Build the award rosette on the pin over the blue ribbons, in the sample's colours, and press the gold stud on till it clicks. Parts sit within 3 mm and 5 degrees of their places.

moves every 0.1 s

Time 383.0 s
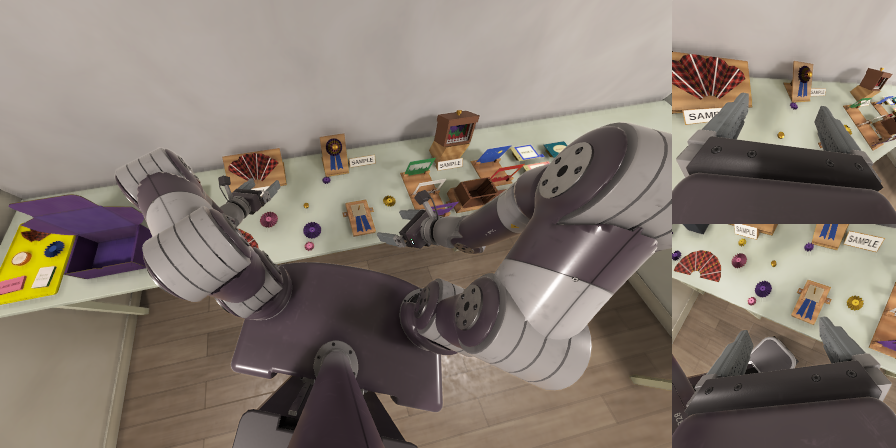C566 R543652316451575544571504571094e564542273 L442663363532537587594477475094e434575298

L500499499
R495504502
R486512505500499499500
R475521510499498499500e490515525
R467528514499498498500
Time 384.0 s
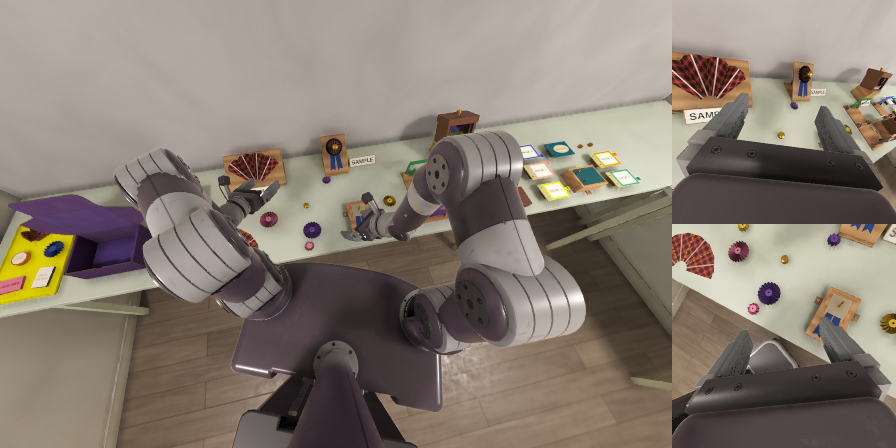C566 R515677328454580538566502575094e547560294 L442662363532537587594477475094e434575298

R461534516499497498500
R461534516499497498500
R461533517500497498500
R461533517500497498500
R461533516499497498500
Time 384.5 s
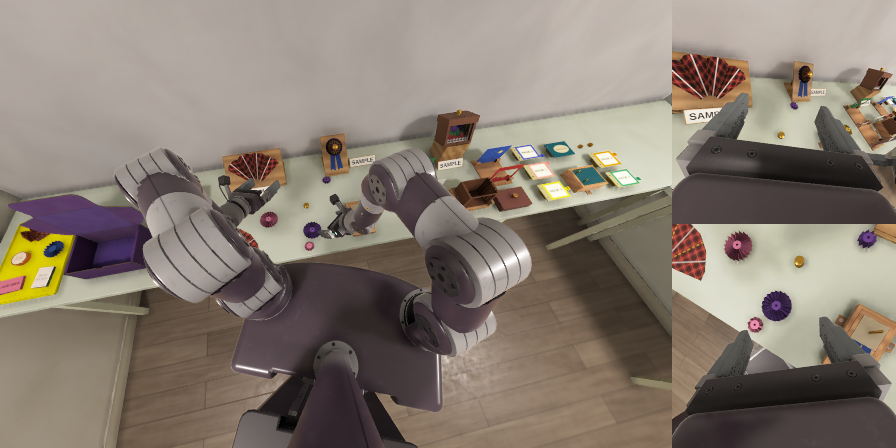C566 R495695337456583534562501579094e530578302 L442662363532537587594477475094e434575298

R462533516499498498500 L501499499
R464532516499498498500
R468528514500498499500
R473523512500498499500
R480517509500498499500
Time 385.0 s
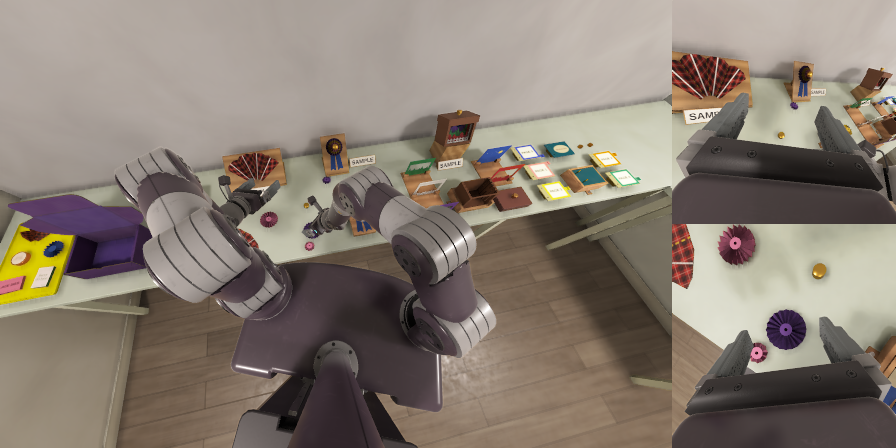C566 R478711345457585531559500581094e518595307 L442662363532537587594477475094e435575298

R486512506
R492506503
R497502501
hold
hold
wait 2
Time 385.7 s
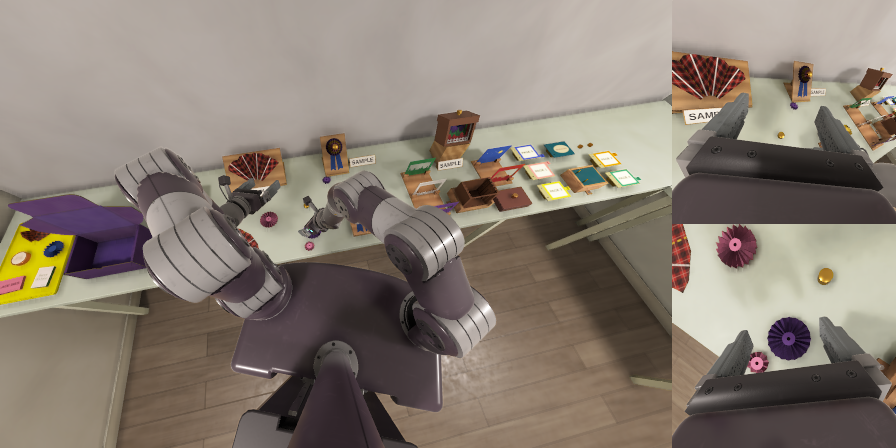C566 R475713346457585530558500581094e515600307 L442662363532537587594477475094e435575298

hold
R501498499
R501498498
hold
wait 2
R502509499
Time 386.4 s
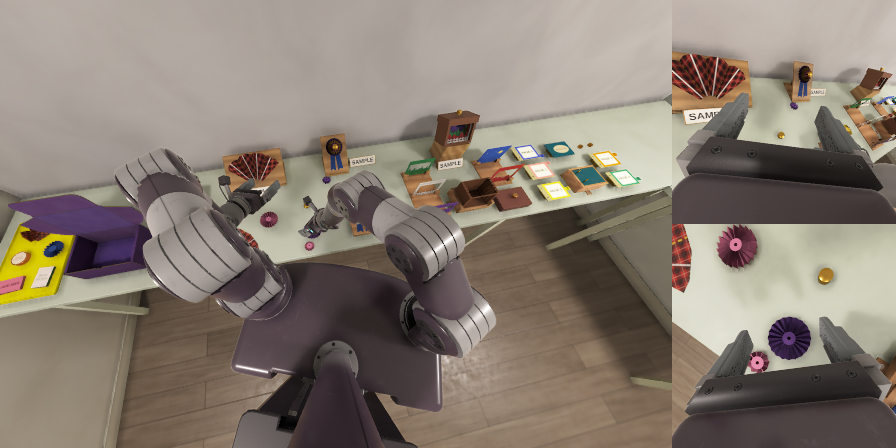C566 R475713346457585530558500581094e515599307 L442662363532537587594477475094e435575298

R504519499
R504524499
R502522499500500500500
R501518499
R501513499
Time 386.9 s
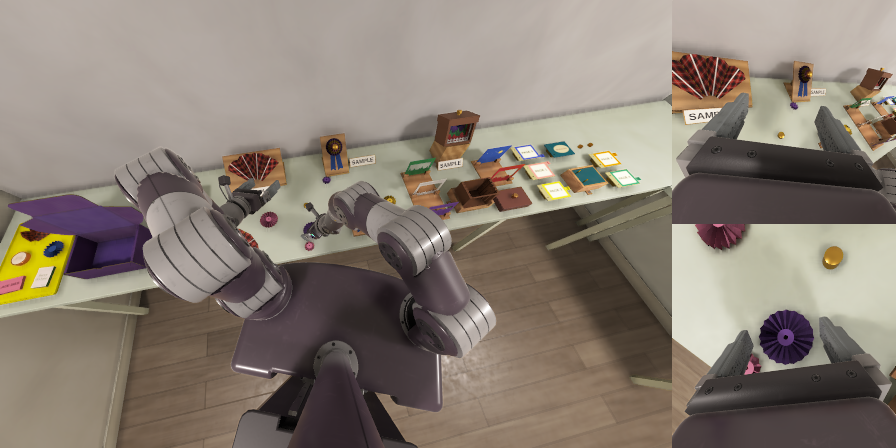C566 R476725346457585530558500582094e515610308 L442662363532537587594477475094e435575298

R501506499
hold
hold
hold
R501499499500500500478
hold
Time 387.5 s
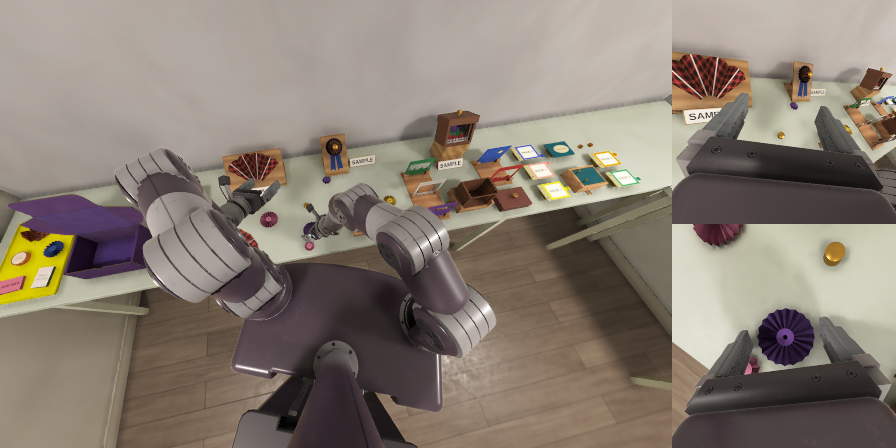C566 R476726346457585530558500582092e515611308 L442662363532537587594477475094e435575298

hold
R500499499
hold
R500499499500500500493
hold
R501499499500500500504
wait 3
R501486499
R502471500501501500500
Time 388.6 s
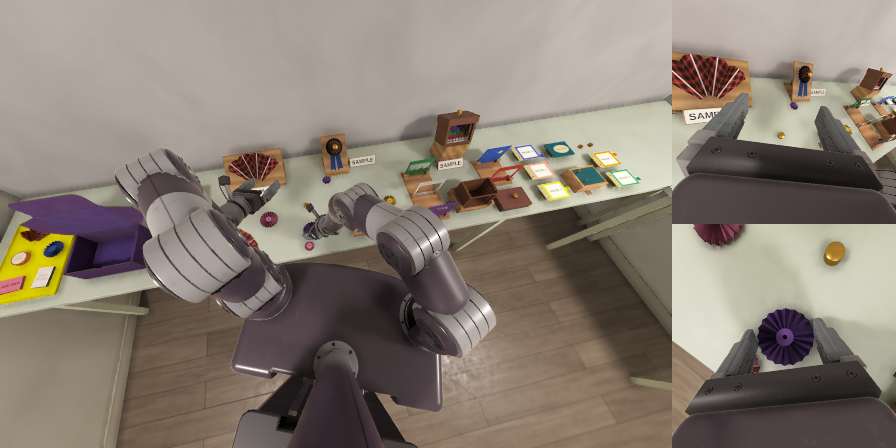C566 R476724346457585530558500581079e515610308 L442662363532537587594476475094e435575298

R509459500500502500500
R519455500500503500500
R534462501500504500500
R547473503500504500500
R555486504499504500500
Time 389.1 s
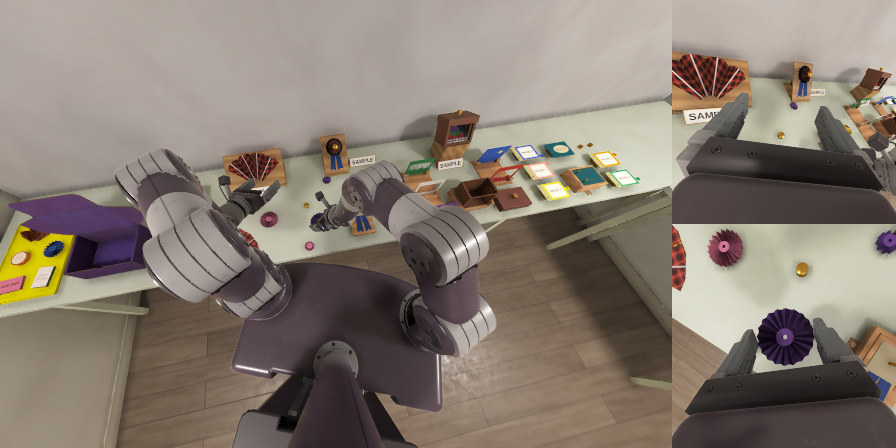C566 R489705347459585533563500578079e524590308 L442662363532537587594476475094e435575298

R554495504499504499500
R548501503500503499500
R540502502500503499500
R529501501
R520501500500502500500
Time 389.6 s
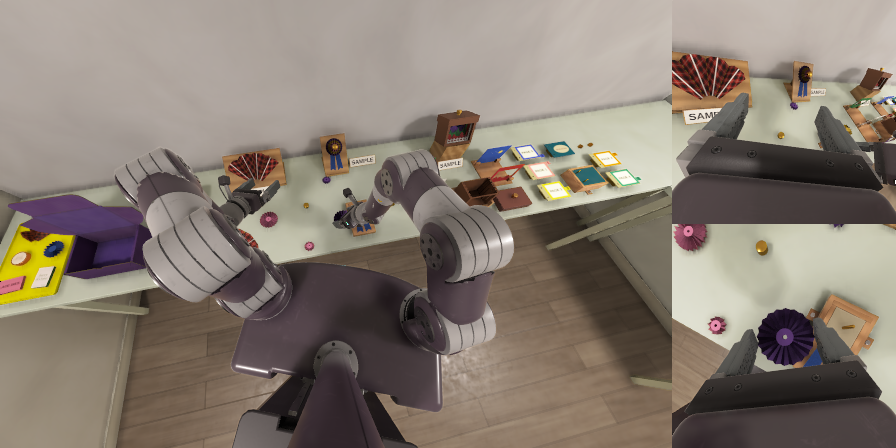C566 R510704349461585534567500575079e538588312 L442662363532537587594476475094e434575298

R511500499
hold
hold
hold
hold
R508500509
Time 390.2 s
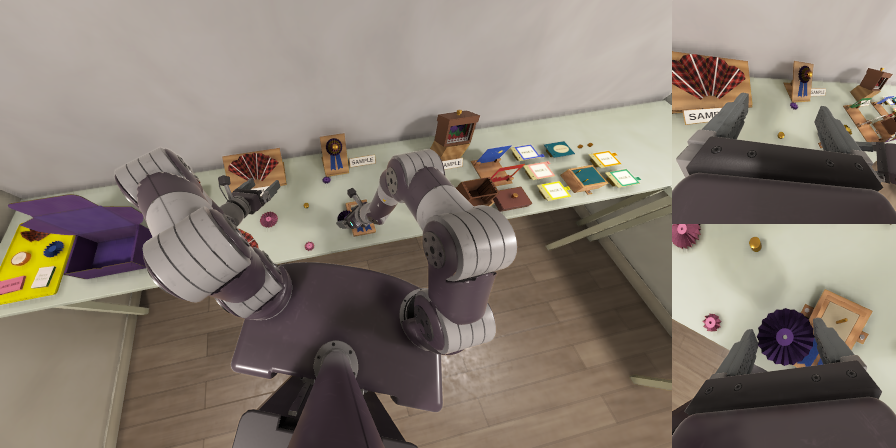C566 R513705349461585535567500574079e540588312 L442662363532537587594476475094e434575298

R516501520
R523502529
R526503533
R525504532
R521504526501500499500
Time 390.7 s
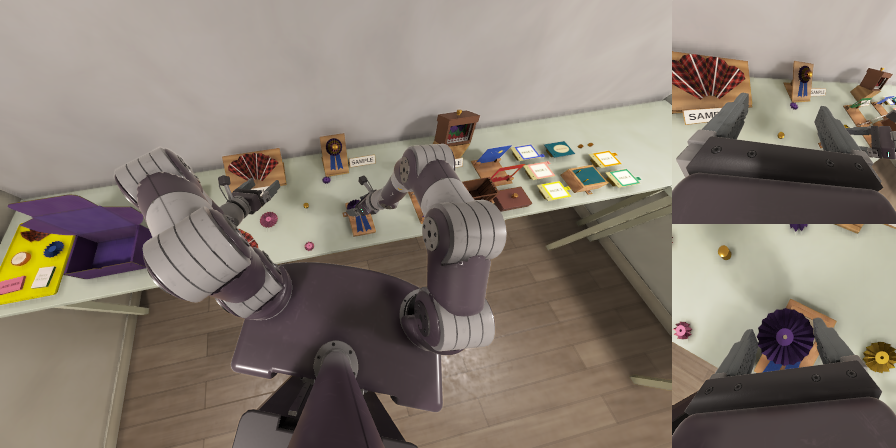C566 R524707364461585534567501574079e548592320 L442662363532537587594477475094e434575298

R515506518
R509506510
R504504504
R502500501
hold
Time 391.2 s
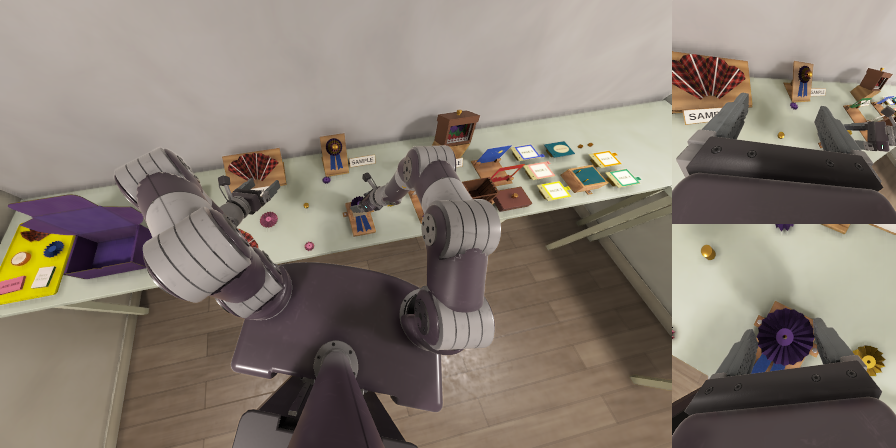C566 R527709369461585535567500574079e551595323 L442662363532537587594477475094e434575298

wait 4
R500499499
R499500499
R498501499
R499503499
R500504499
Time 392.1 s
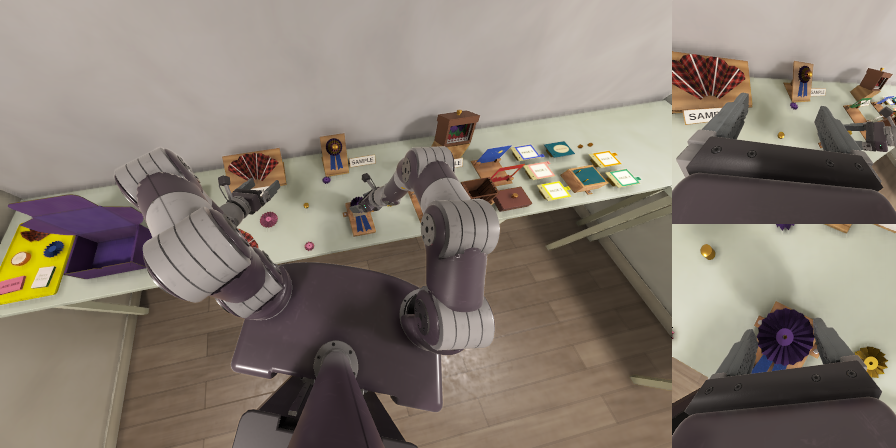C566 R527710369461585535567500574079e551596323 L442662363532537587594477475094e434575298

R501504499
R501504499
R501505499
R500505498
R500505498
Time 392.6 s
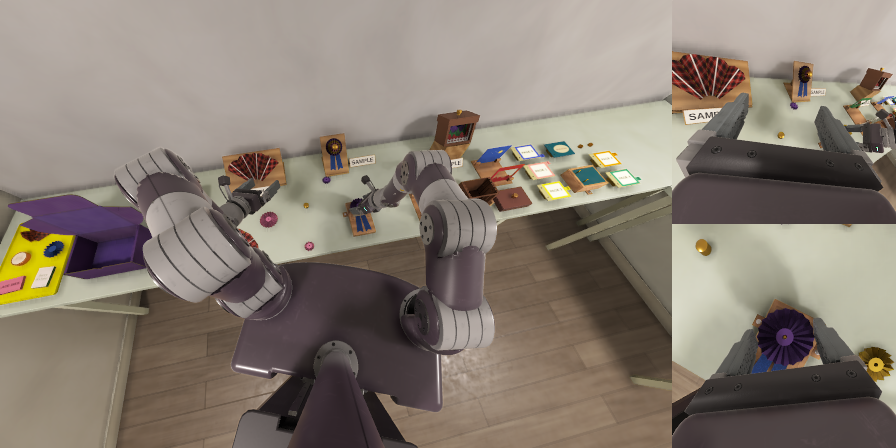C566 R527713369461585535567500574079e551599323 L442662363532537587594477475094e434575298

R501504499
R501505499
R501505499
R500505499
R500504499
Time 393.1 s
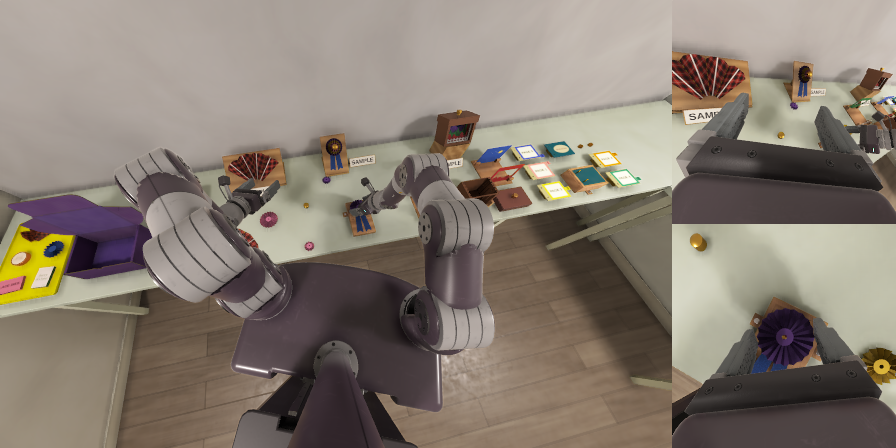C566 R527716369461585535567500574079e551602323 L442662363532537587594477475094e434575298

R501504499
R501505499
R501505499
R500505499
R501504499
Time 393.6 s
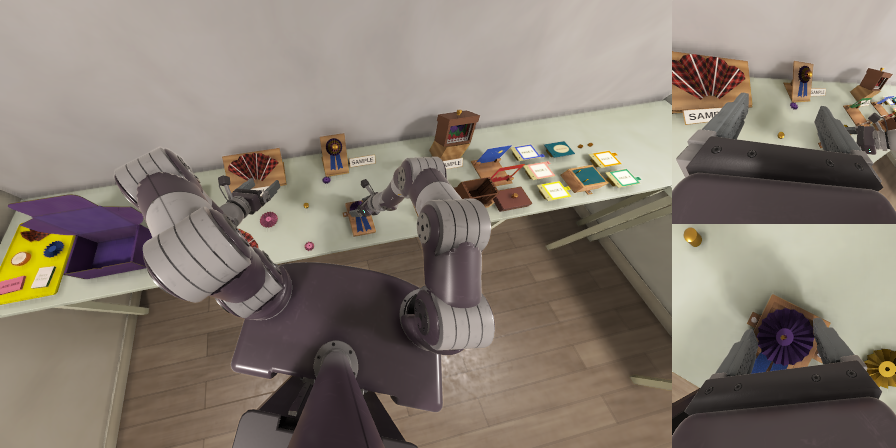C566 R527719369461585535567500574079e551605323 L442662363532537587594477475094e434575298

R501503499
hold
R500500499
hold
hold
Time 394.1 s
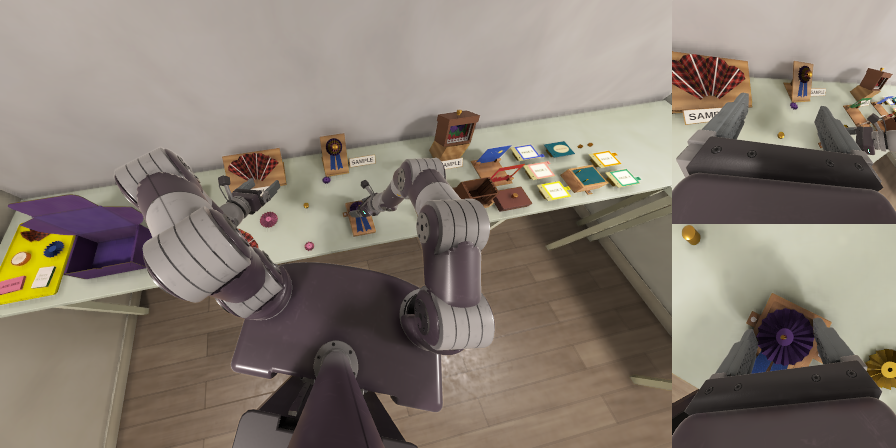C566 R527720369461585535567500574079e551606324 L442662363532537587594477475094e434575298

hold
R501500499500500500515
hold
hold
hold
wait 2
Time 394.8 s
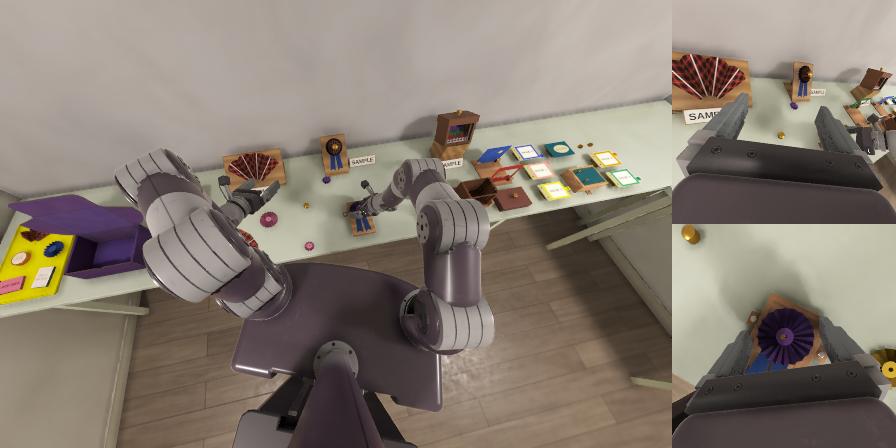C566 R527720369461585535567500574094e551606324 L442662363532537587594477475094e434575298

R500499500
hold
hold
hold
R503486500
R507473501500501500500
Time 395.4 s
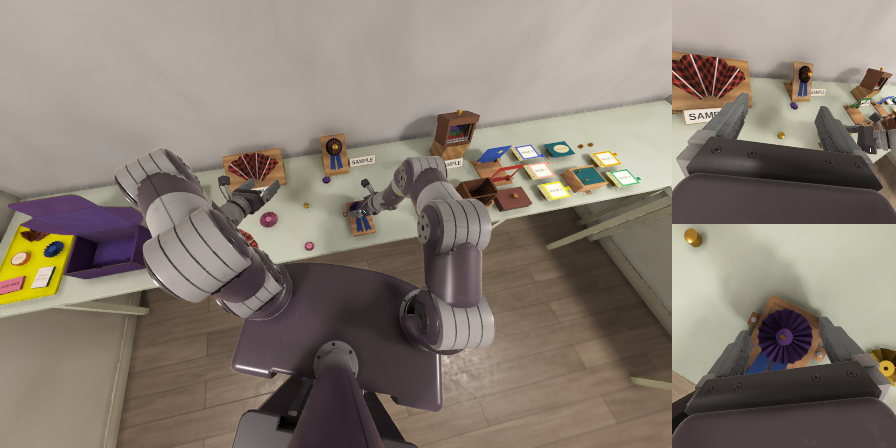C566 R527716369461585535567500574094e551604323 L442662363532537587594477475094e434575298

R519466506500503500500
R532469510500506500500
R544480515500508500500
R551493518500509500481
R553503519500509500500
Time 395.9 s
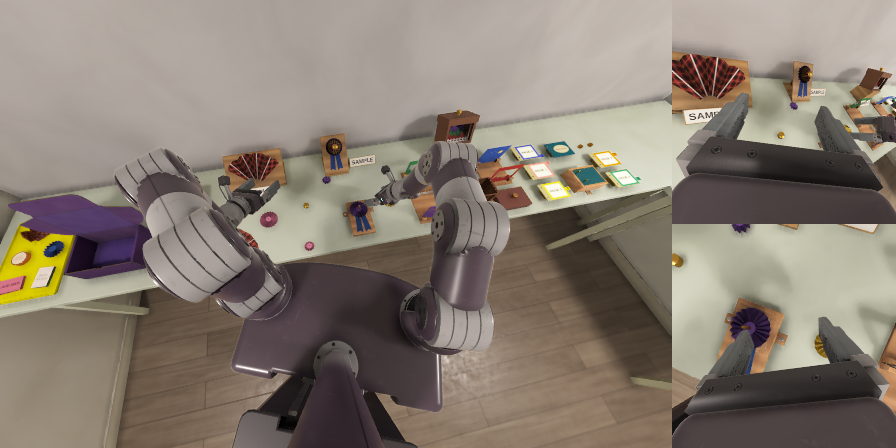C566 R547707376466585539576500565077e562594324 L442662363532537587594477475094e434575298

R550508518501509500500
R542511514501508500500
R533513511500506500500
R523512507500505500500
R514509505
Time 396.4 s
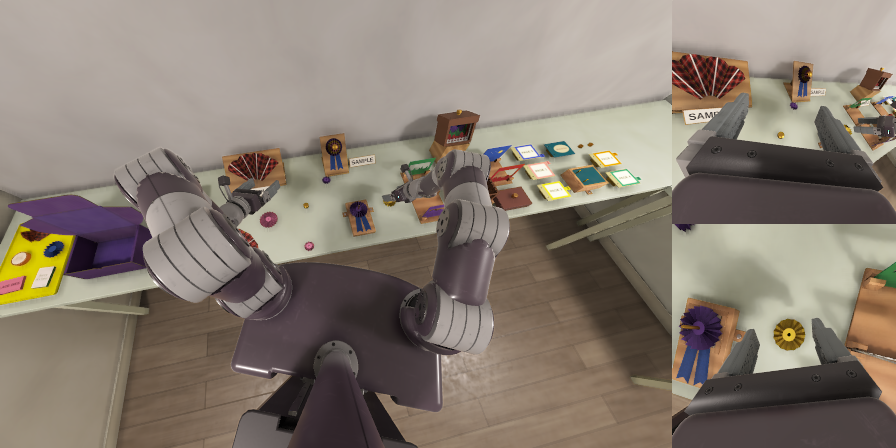C566 R564713383470585543583501556075e573602325 L442662363532537587594477475094e434575298

R507504502501502499500
hold
R500499499
hold
hold
R497508500
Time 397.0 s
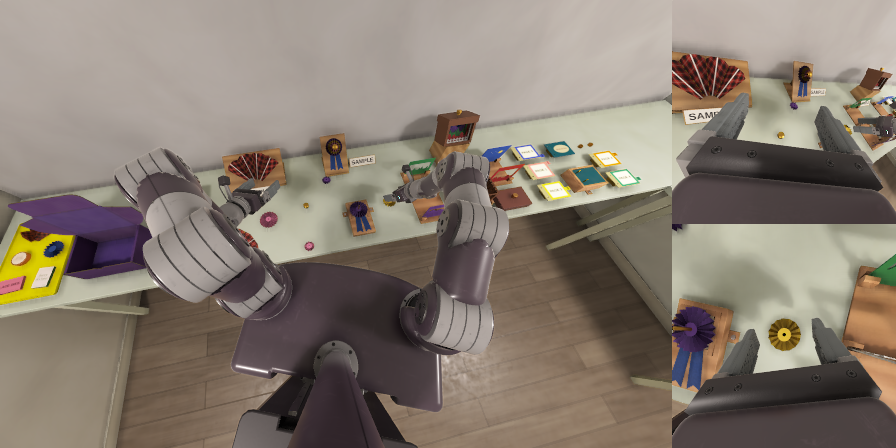C566 R565714383471585544583500555075e574604325 L442662363532537587594477475094e434575298

R495518501
R495523501
R498522500
R500518499
R500513498
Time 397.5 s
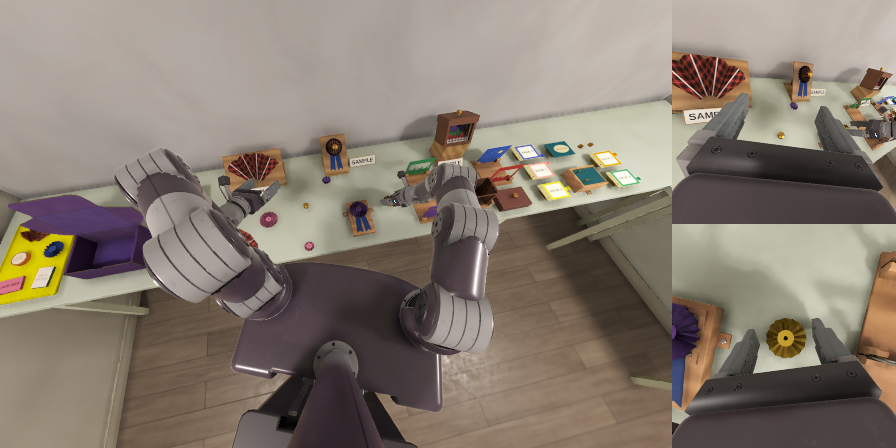C566 R564724384471585544583500556075e573614326 L442662363532537587594477475094e434575298

hold
R500501499
hold
hold
R501499499500500500478
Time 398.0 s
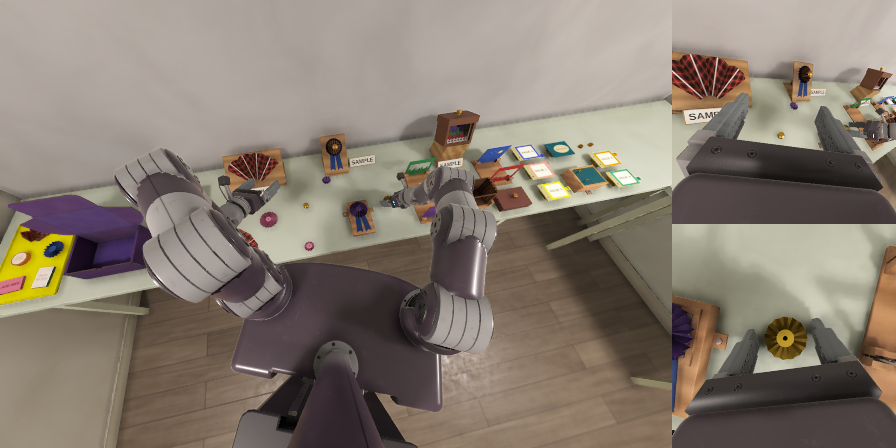C566 R563726384471585544583500556075e573616326 L442662363532537587594477475094e434575298

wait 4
R500499499500500500492
hold
hold
R500487499500499500500
R499473499500497500500
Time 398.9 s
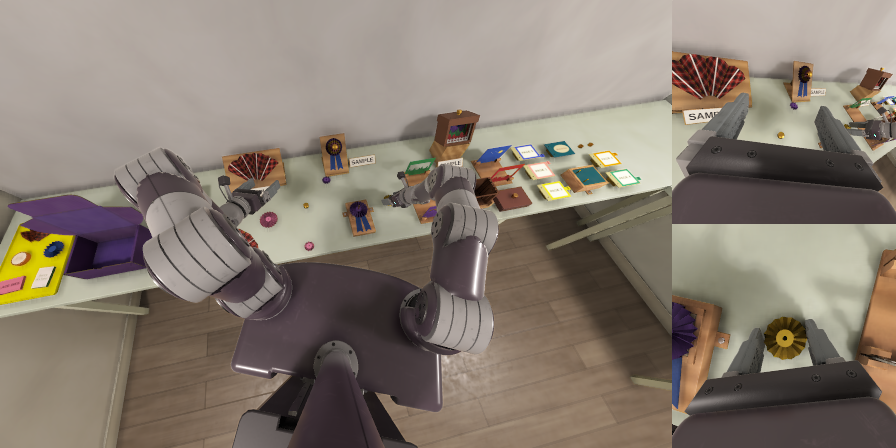C566 R564723384471585544583500556059e573614326 L442662363532537587594477475094e434575298

R494460497500494500500
R487455493499490500500
R475457489499488500500
R463464484499487500500
R453476480500487500500
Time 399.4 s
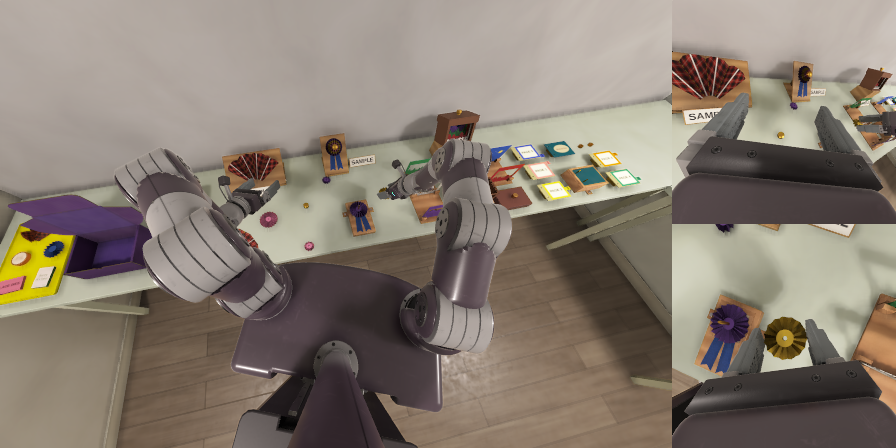C566 R552703379464585537571499570059e569594325 L442662363532537587594477475094e434575298

R449486479500487501500
R450496479500488501500e473493501
R452503480500489501500e474500502
R461511483500491501500e478508502
R472517487500493501500e484515503
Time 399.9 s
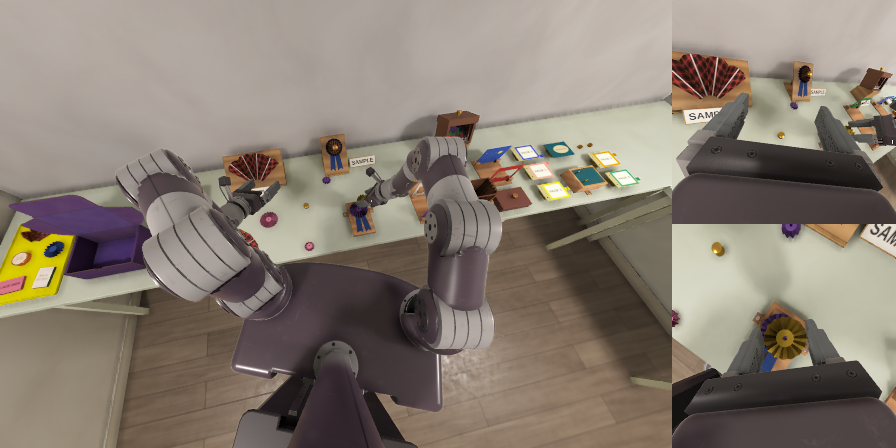C566 R529705370457585530557500582059e555591324 L442663363532537587594476475094e434575298

R486516493
R495513496
R499507498
hold
hold
hold
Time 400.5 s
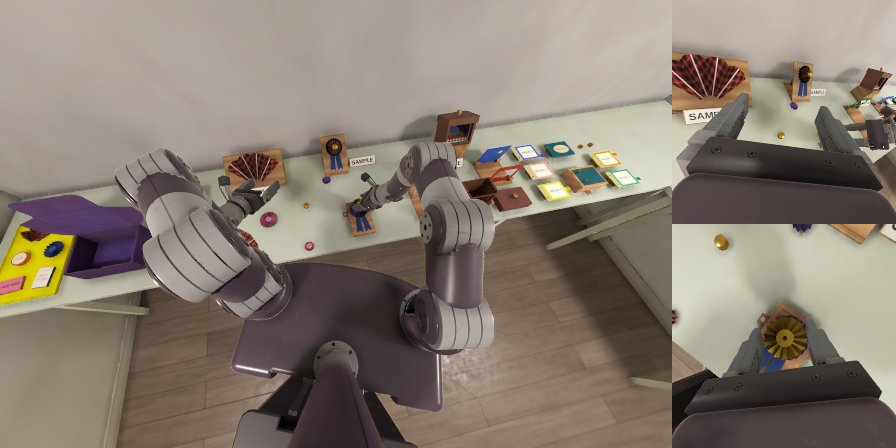C566 R526709369456585529556500583059e553596325 L442663363532537587594477475094e434575298

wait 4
R500500499
R500501499
R501503499
R501504498
R501504499
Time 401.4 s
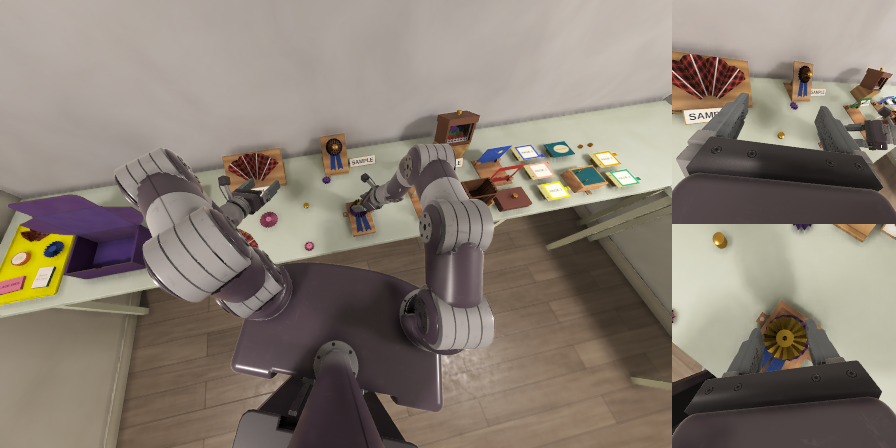C566 R526711369456585529556500583059e553597326 L442663363532537587594477475094e434575298

R500504499
R500505499
R501505499
R501505499
R501504499
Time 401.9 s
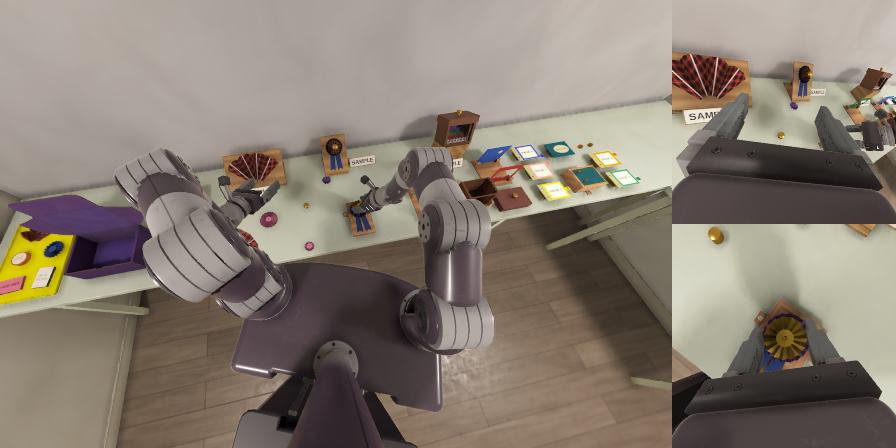C566 R526714369456585529555500583059e553600326 L442663363532537587594477475094e434575298

R500505499
R500505499
R500505499
R501504499
R501504499
